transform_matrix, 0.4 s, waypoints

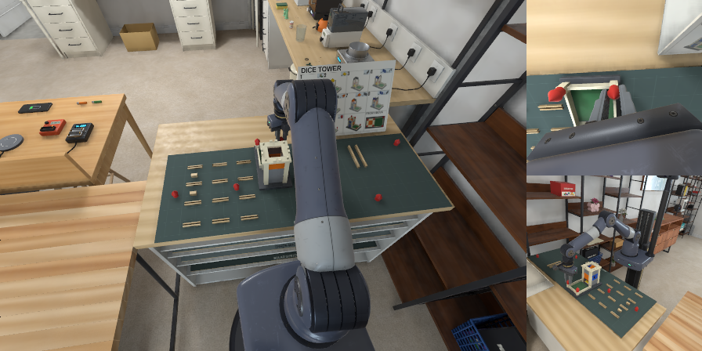R 674 -98 70, 0 -1 -100, 14 -99 0, 21. Base. Camera 14 136 747, 58 -14 -80, -23 -97 0
matrix: 0.990 0.138 -0.005 0.674 0.138 -0.990 -0.005 -0.098 -0.005 0.005 -1.000 0.070; gripper: 0.021
base: 0.000 0.000 0.000

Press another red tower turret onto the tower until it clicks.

matrix: 0.990 0.138 -0.006 0.674 0.138 -0.990 -0.006 -0.098 -0.007 0.005 -1.000 0.072; gripper: 0.035
